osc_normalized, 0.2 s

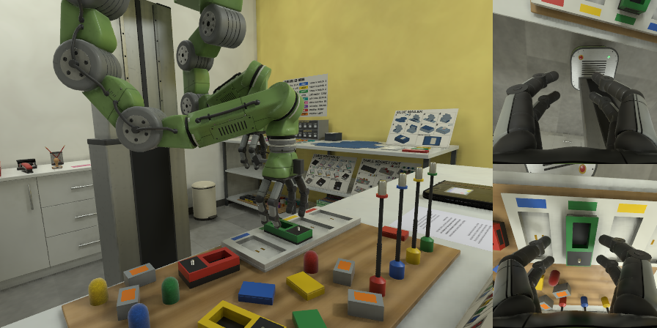R 393 33 829, 0 1 -100, 14 99 1, 72, tips 19 -44 147, 18 45 146, -18 44 147, -18 -44 147. L 221 181 916, 0 0 -100, -4 -100 0, 49, tips 18 33 147, 18 -32 147, -18 -32 147, -18 32 147. Base. Camera 717 -518 1057, -61 78 -17, 79 61 -3

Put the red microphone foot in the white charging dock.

[-0.053, -0.210, 0.031, 0.001, -0.005, 0.373, -0.17, 0.000, 0.000, 0.000, 0.000, 0.000, 0.000, 0.000, 0.000, 0.000, 0.000, 0.000, 0.000, 0.000, 0.000, 0.000, 0.000, 0.000, 0.000, 0.21, 0.000, 0.000, 0.000, 0.000, 0.000, 0.000, 0.000, 0.000, 0.000, 0.000, 0.000, 0.000, 0.000, 0.000, 0.000]
